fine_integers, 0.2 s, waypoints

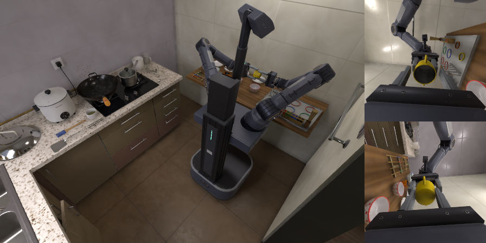R 423 40 939, 0 100 -1, 0 1 100, 49. L 423 70 938, 0 -100 0, 0 0 -100, 74. Base. Camera -914 -439 1782, 49 50 -72, 69 -73 -3
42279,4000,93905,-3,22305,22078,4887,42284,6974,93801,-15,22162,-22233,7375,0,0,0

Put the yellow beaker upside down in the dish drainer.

42251,3999,93924,-7,22295,22093,4294,42292,6976,93812,-11,22167,-22228,7375,-15,7,0
